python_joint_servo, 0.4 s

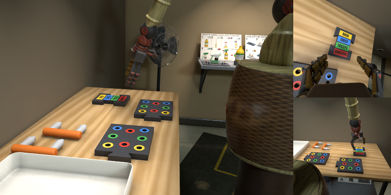R joints 19 36 26 90 -6 2 -42, 693 -230 143, 41 -15 -90, 41 -85 32, 103. Torso joints 364. Base. Camera 278 953 444, 24 -92 -31, -96 -27 3
arm.servo_j([0.335, 0.622, 0.461, 1.578, -0.108, 0.028, -0.731])
arm.gripper.move(0.103)
torso.move(0.364)
base.move(0.000, 0.000, 0.000)

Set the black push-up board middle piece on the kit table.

arm.servo_j([0.345, 0.666, 0.452, 1.512, 0.189, 0.095, -0.954])
